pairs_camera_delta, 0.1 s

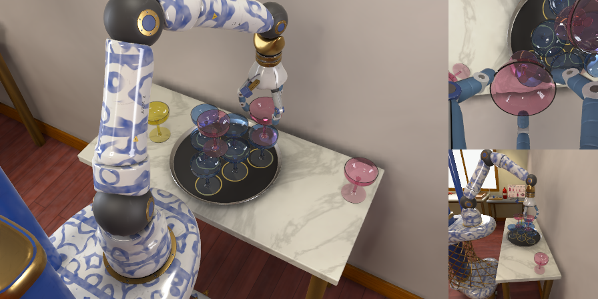R 107 -107 1093, 4 66 75, -39 -68 62, 80, tips 0 -49 146, 42 24 146, -41 23 146. Base. Camera 1011, -3 -66 -75

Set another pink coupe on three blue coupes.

position x=-34 y=-20 z=+17 rotation rx=+0.2 ry=+0.8 rz=+1.2 grip=-15 thumb thumb_x=+0 thumb_y=+12 thumb_z=-2 index index_x=-15 index_y=-9 index_z=-3 middle middle_x=+14 middle_y=-8 middle_z=-3 | base forward=+0 left=+0 turn_left=+0.0
